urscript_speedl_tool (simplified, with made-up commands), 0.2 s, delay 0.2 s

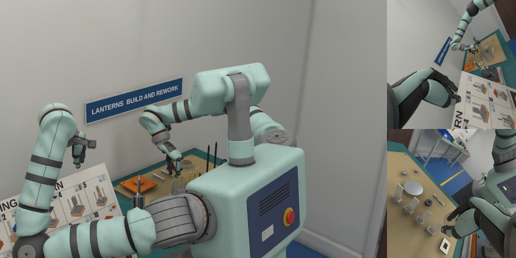R -25 862 1659, 0 100 0, 74 0 -67, 6, tips 13 25 105, 13 52 105, 5 37 62. L -264 633 1261, 1 99 17, -5 17 -98, 9, tips 13 -29 105, 18 -50 105, 4 -50 106. Base. Camera 957, 2 39 92, 100 -5 0

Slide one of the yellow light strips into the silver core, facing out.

right: speedl(in_tool([-0.004, -0.002, 0.027, 0.01, -0.04, 0.04]), a=5)
right: rq_move(233)
right: set_thumb([0.000, 0.000, 0.000])
right: set_index([0.000, 0.000, 0.000])
right: set_middle([0.000, 0.000, 0.000])
left: speedl(in_tool([0.000, 0.000, 0.000, 0.00, 0.00, 0.00]), a=5)
left: rq_move(229)
left: set_thumb([0.000, 0.000, 0.000])
left: set_index([0.000, 0.000, 0.000])
left: set_middle([0.000, 0.000, 0.000])
set_base([0.000, 0.000, 0.00])
